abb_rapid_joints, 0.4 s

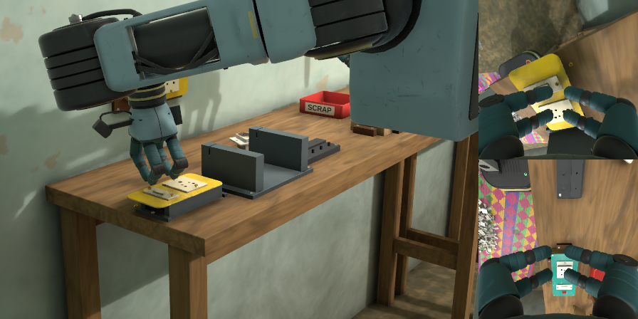R joints 104 91 -105 108 -90 89 -163, 397 -430 143, 0 0 -100, 100 0 0, 14, tips 19 -15 109, 19 15 109, -19 15 109, -19 -15 110. L joints 73 32 -87 92 -98 85 33, 463 109 39, -10 -8 -99, 90 -44 -6, 12, tips 19 14 109, 19 -14 109, -19 -14 109, -19 14 109. Torso joints 674. Base. Camera -311 898 434, 59 -75 -31, -79 -62 0
T_ROB_R: MoveAbsJ [103.6,90.6,-104.7,107.7,-89.8,88.6,-162.9], vmax, fine, tool0;
T_ROB_R: g_MoveTo 13.8;
T_ROB_R: Set_thumb [18.6,-15.0,109.3];
T_ROB_R: Set_index [18.6,14.9,109.3];
T_ROB_R: Set_middle [-18.6,15.1,109.2];
T_ROB_R: Set_ring [-18.6,-15.4,109.5];
T_ROB_L: MoveAbsJ [73.4,32.0,-86.8,91.5,-97.5,84.6,33.1], vmax, fine, tool0;
T_ROB_L: g_MoveTo 12.3;
T_ROB_L: Set_thumb [18.6,14.3,108.7];
T_ROB_L: Set_index [18.6,-14.2,108.6];
T_ROB_L: Set_middle [-18.6,-14.2,108.6];
T_ROB_L: Set_ring [-18.6,14.4,108.9];
Set_torso [673.6];
Set_base [0.0,0.0,0.0];

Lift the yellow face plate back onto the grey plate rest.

T_ROB_R: g_MoveTo 13.4;
T_ROB_R: Set_thumb [18.6,-15.0,109.2];
T_ROB_R: Set_index [18.6,15.0,109.2];
T_ROB_R: Set_middle [-18.6,15.6,109.4];
T_ROB_R: Set_ring [-18.6,-15.4,109.6];
T_ROB_L: MoveAbsJ [70.5,34.7,-83.5,94.9,-104.7,80.5,96.2], vmax, fine, tool0;
T_ROB_L: Set_thumb [18.6,14.2,108.7];
T_ROB_L: Set_index [18.6,-14.1,108.7];
T_ROB_L: Set_middle [-18.6,-14.1,108.7];
T_ROB_L: Set_ring [-18.6,14.2,108.7];
